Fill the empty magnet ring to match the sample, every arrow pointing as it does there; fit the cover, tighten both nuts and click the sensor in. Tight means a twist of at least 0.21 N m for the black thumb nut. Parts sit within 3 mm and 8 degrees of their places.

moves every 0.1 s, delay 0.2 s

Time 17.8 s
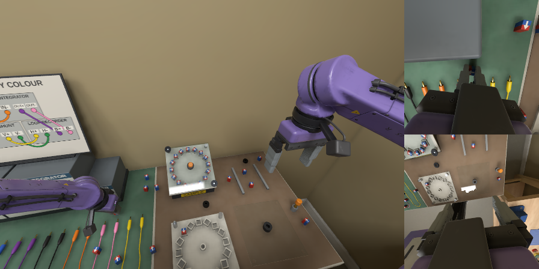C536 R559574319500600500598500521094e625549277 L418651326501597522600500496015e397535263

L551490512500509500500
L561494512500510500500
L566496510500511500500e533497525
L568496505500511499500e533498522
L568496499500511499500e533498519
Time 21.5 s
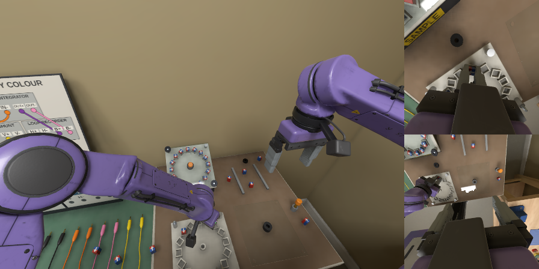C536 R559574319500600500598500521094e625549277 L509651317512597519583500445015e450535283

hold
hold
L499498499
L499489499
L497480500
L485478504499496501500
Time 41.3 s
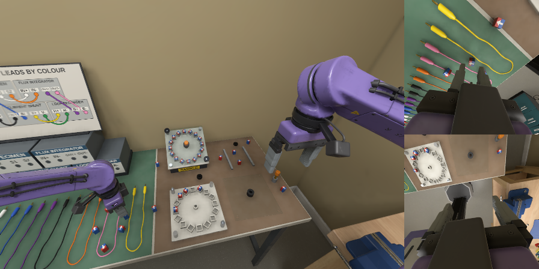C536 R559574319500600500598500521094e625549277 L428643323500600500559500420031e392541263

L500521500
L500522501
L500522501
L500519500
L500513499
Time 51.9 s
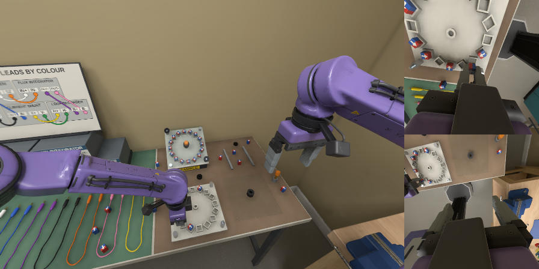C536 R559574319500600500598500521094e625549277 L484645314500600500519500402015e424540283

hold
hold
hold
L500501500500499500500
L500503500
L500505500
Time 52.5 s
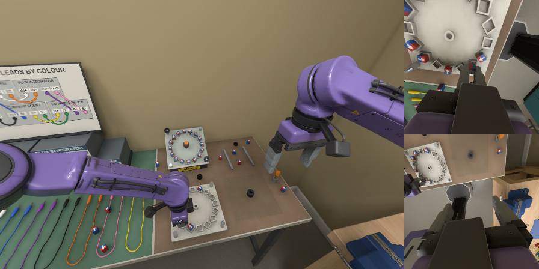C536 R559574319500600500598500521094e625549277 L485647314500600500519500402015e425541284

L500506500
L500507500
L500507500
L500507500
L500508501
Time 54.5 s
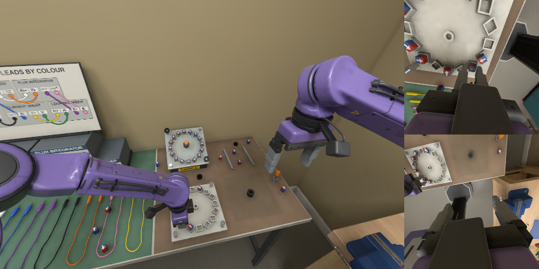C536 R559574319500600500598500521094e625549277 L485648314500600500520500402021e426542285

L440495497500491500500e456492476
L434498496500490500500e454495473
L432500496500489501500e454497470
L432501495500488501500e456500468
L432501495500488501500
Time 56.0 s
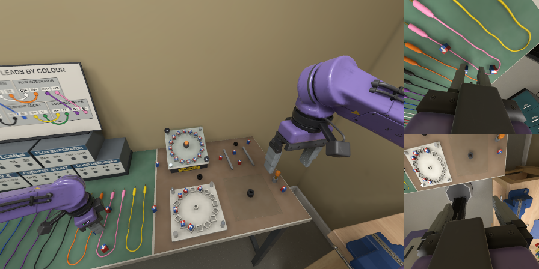C536 R559574319500600500598500521094e625549277 L413645310501600500559500419031e382543248

L495501500
L499500500
hold
hold
L501507501
L502514501
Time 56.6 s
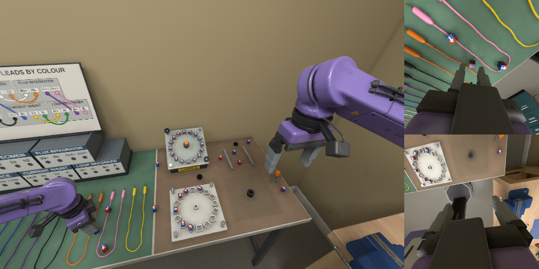C536 R559574319500600500598500521094e625549277 L405647309500600500563500422031e380545244

L502519501
L501518500
L500512500
L500507500500500500469
L500502500
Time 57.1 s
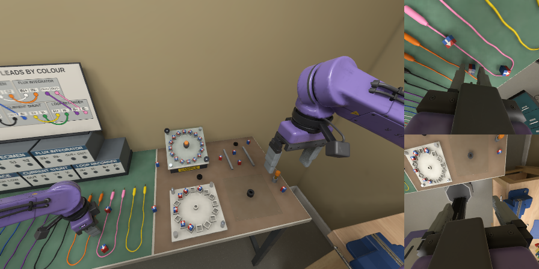C536 R559575319500600500598500521094e625549277 L406653310500600500563500422031e380546247

hold
hold
L500499500
L500493500
L503486500500501500500
L516482502500508500500
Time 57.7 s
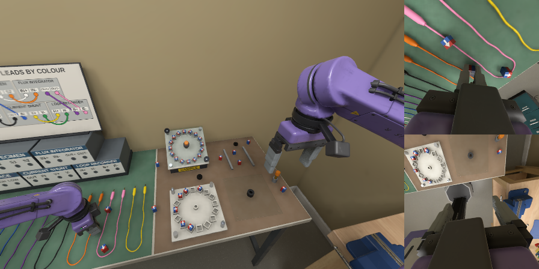C536 R559574319500600500598500521094e625549277 L406653310500600500563500422015e381547248

L533482504500517500500e508492509
L552486507500525500500e515492522
L564490508500529500500e520493530
L570493509500532499500e526494537
L572494509500534499500e529497539
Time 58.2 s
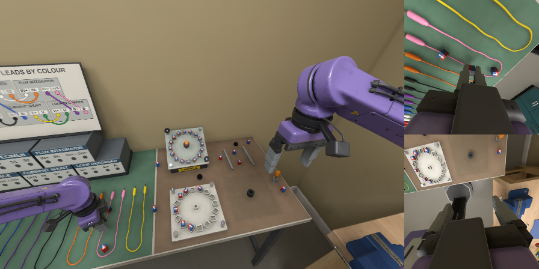C536 R559574319500600500598500521094e625549277 L417647311499600500547501412015e383544250

L572494509500535499500e531497538
L572494509500535499500e534500538
L572494509500535499500e536502537
L572495509500535499500e539505536
L572495510500534499500e541507535
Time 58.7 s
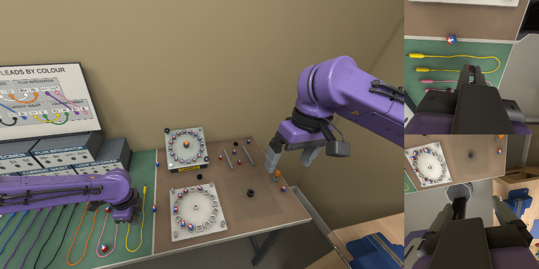C536 R559574319500600500598500521094e625549277 L445645315499600500501500400015e395542266

L571496509500533499500e543510533
L565499509500530499500e540512529
L555503507501527499500e535514524
L536509505501519499500
L518513503
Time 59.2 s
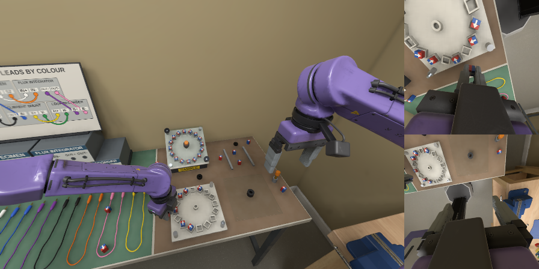C536 R559574319500600500598500521094e625549277 L474643319500600499456499410015e411544280

L505511501
hold
hold
hold
hold
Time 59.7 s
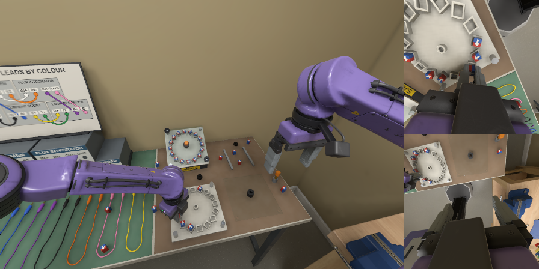C536 R559574319500600500598500521094e625549277 L481647320500600500445500417015e418549285

L500502501
L500503501
L500505501
L500506500
L500507500
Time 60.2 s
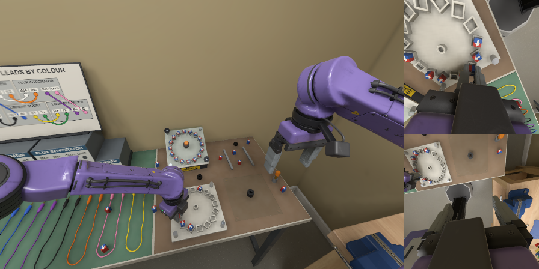C536 R559574319500600500598500521094e625549277 L481648320500600500445500416015e418549285

L500508499
L500508500
L500509500
hold
hold
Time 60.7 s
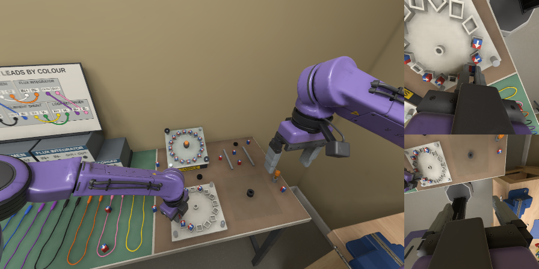C536 R559574319500600500598500521094e625549277 L481651320500600500445500416015e418550286

hold
L500500501500500500510
L500500501500500500506
L500498500
L500489500
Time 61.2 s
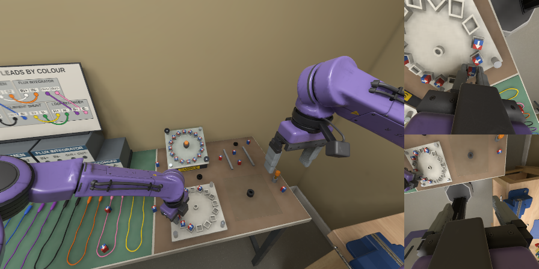C536 R559574319500600500598500521094e625549277 L481651320500600500445500416025e419551286

L498480499500499500500
L487477494500491500500e486484488
L472482488500481501510e477482483
L456490483500472500500
L447495479500467500500
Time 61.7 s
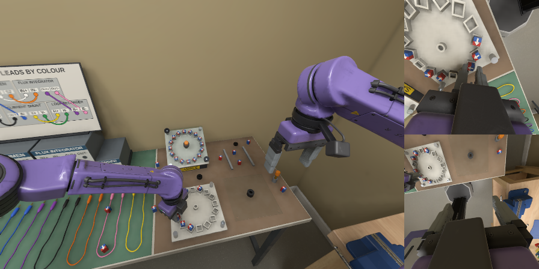C536 R559574319500600500598500521094e625549277 L479646319500600500449500414023e417548284

L441499477500464500500
L440500476500463500500e463484464
L440501476499462500500e463488462
L440501475499461500500e464491459
L439501475499460501500e466492457
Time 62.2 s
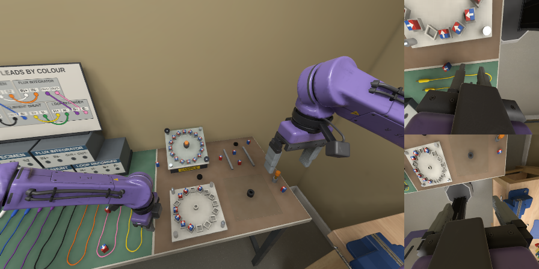C536 R559574319500600500598500521094e625549277 L457644311500600501493501400031e403540273

L439501475499461501500
L440502476500462501500
L442503477500464501500
L450506480500466501500e479501462
L461507484499469500500e485503472
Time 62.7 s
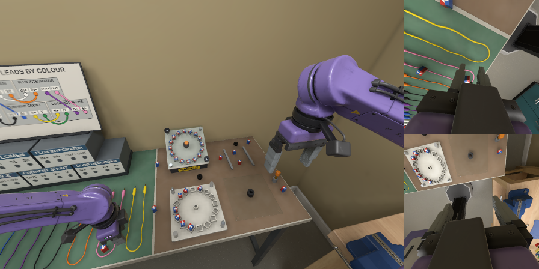C536 R559574319500600500598500521094e625549277 L433644301500600501546500411031e389537255

L476506490499478500500e491503484
hold
L496501499
hold
hold
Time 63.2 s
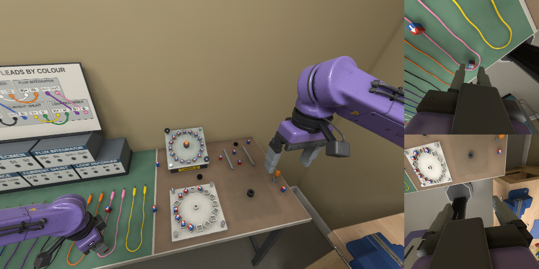C536 R559574319500600500598500521094e625549277 L421647295501600500573500432031e383538243

hold
L500508500500502501500
L501515501500504501500
L501520501
L501518501
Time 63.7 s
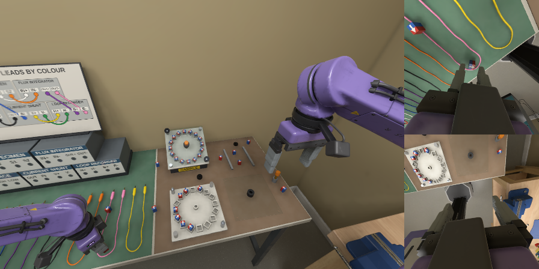C536 R559574319500600500598500521094e625549277 L420648296500600500573500431031e383538244

L500512500
hold
L500502500
hold
L500500500500500500469
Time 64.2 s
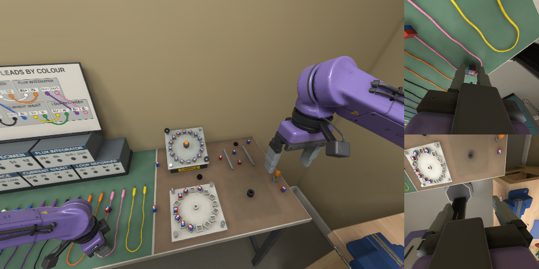C536 R559574319500600500598500521094e625549277 L421653296499600500571500429031e384540248

L500500500
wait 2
L500499500
L500493500
L502486502e498496492
L512482509500499500500
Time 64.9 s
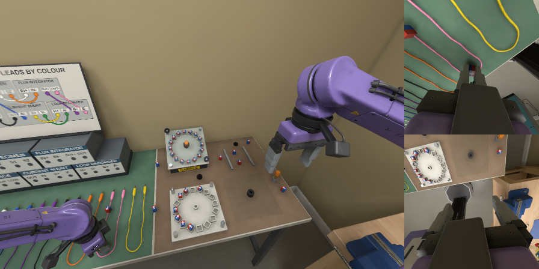C536 R559574319500600500598500521094e625549277 L421653296499600500571500429015e384540248

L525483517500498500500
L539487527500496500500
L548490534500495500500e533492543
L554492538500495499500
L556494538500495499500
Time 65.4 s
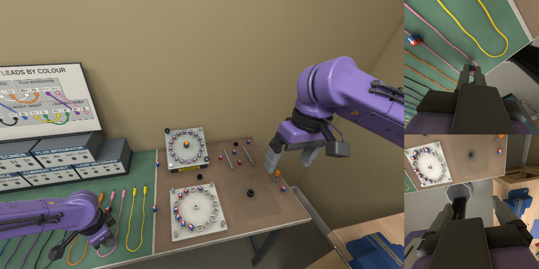C536 R559574319500600500598500521094e626549277 L425648299499600500572501430015e388537252

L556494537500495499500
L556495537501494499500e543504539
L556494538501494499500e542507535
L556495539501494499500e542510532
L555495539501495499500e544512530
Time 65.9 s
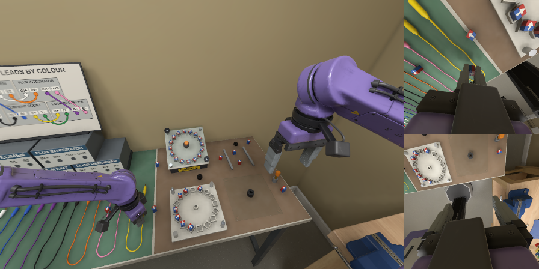C536 R559574319500600500598500521094e625549277 L448645315499600499577500436015e405535270

L554496538501495500500e544514527
L548499534501495500500
L541503529501495500500
L526509519
L513512510
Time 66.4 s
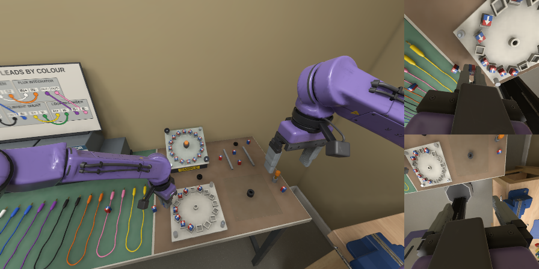C536 R559574319500600500598500521094e625549277 L471643331499600499582500442015e422540283

L503511504
hold
hold
hold
hold
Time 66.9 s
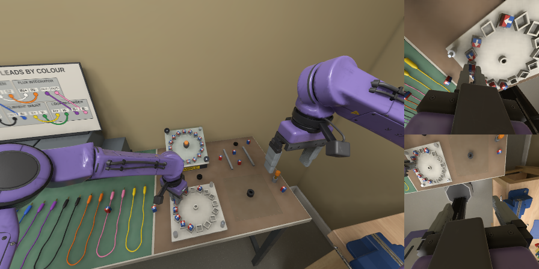C536 R559574319500600500598500521094e625549277 L477647336499600500583501445015e429544286

L500501501
L500503501
L500505501
L500506500
L500507500
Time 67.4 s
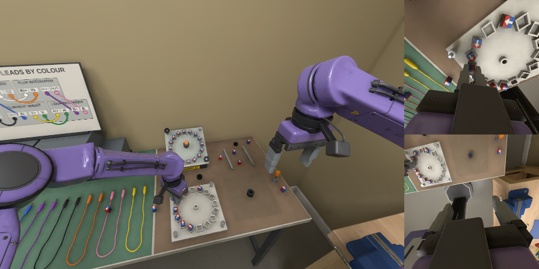C536 R559574319500600500598500521094e625549277 L477647336499600500583501445015e429545287

L500509500500500499500
L500510501
L500508501
hold
L500503501
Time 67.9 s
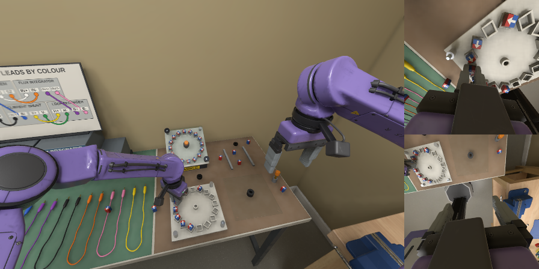C536 R559574319500600500598500521094e625549277 L477650336500600500583500445015e430546288

hold
hold
L500501501
hold
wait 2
L500500500500500500500
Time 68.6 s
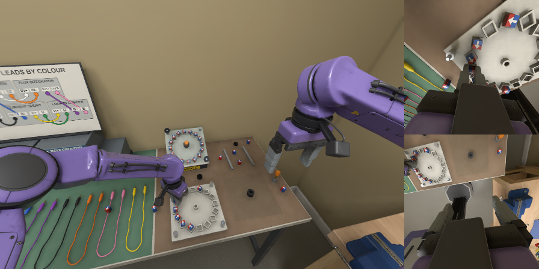C536 R559574319500600500598500521094e625549277 L477651336500600500583500445015e430546288

hold
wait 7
L500500500500500500510
L500500500500500500506
hold
hold
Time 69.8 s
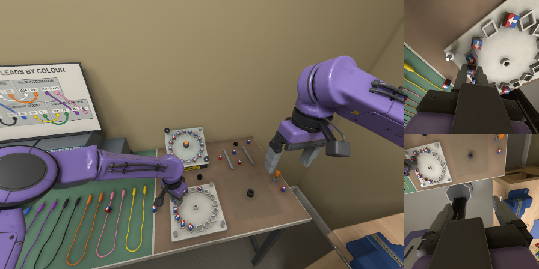C536 R559574319500600500598500521094e625549277 L477650336500600500583500445025e430546287

L500496500
L500487501
L493481500500499500500
L478481498500495500500
L461487496500492500510
L445493495500489500500e463488483
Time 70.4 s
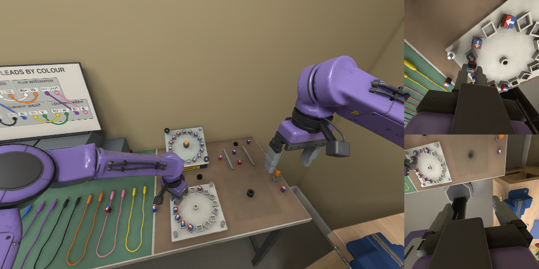C536 R559574319500600500598500521094e625549277 L477647336500600500584500445021e429545286

L436497494500488500500e459491481
L431500493500487500500e457494479
L431500493500486500500e460495477
L431501492500486500500e462497477
L432500493500486500500e464499476
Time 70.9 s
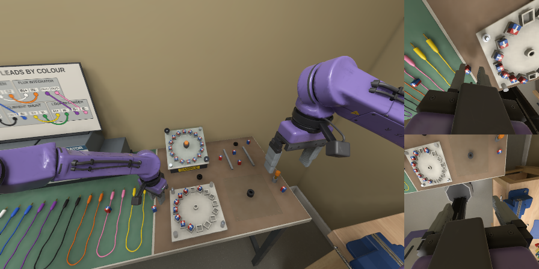C536 R559574319500600500598500521094e625549277 L457644334500600500590500457031e416540280

L431501492499486500500e466500476
L431502493499486501500e468503476
L432503493499486501500
L437504494500487501500
L447506494500488500500
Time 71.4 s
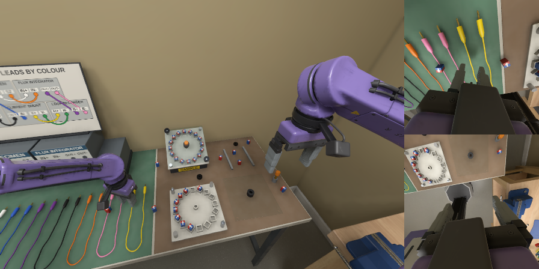C536 R559574319500600500598500521094e625549277 L428644331501600500597499476031e400539270

L462506496500490500500
L479505497
L491502499500497501500
hold
hold
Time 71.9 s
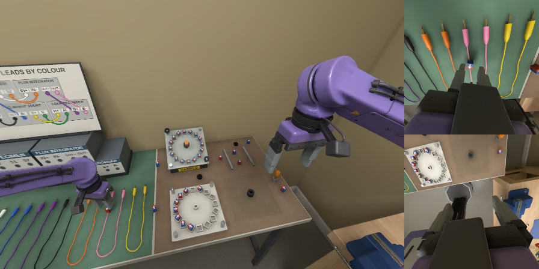C536 R559574319500600500598500521094e625549277 L408647329501600500600499492031e393541263

hold
L500507500
L500514500
L500520500
L500519500e499512506
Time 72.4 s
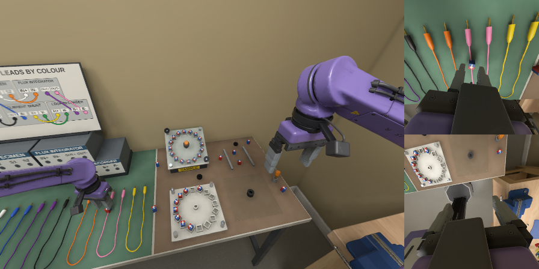C536 R559574319500600500598500521094e625549277 L408647329500600500600500493031e393541263

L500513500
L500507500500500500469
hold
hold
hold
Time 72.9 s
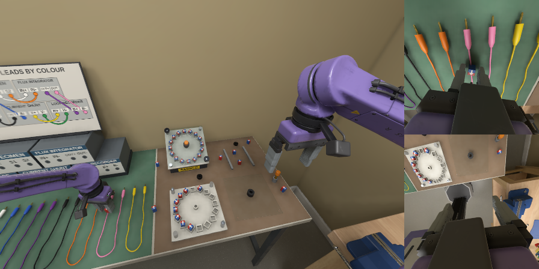C536 R559574319500600500598500521094e625549277 L408653329500600500600500493017e393545266

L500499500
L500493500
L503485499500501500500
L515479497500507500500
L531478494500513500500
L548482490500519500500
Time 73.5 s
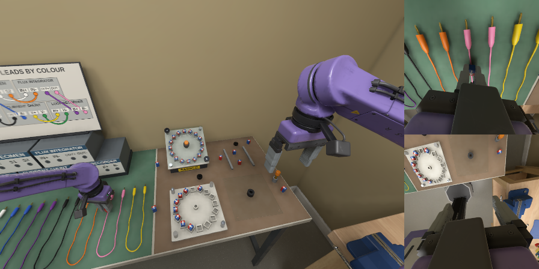C536 R559574319500600500598500521094e625549277 L408652329500600500600500492015e393544265

L560488489500523500500e515487507
L566493487500525500500e517491511
L568496487499526499500
L568497486499526499500
L569497487500527499500
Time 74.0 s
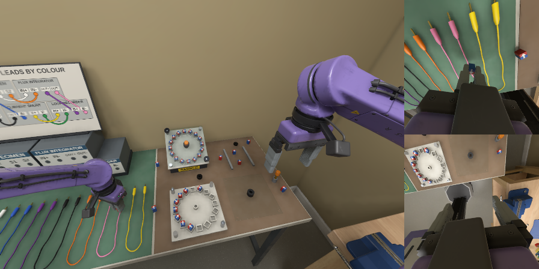C536 R559574319500600500598500521094e625549277 L426645325499600500595501468015e397538266

L569497487500528500500e529496519
L569497487500528500500e530500520
L569497487500528500500e531502520
L568498486500528499500e533503520
L568498486500528499500e536504519
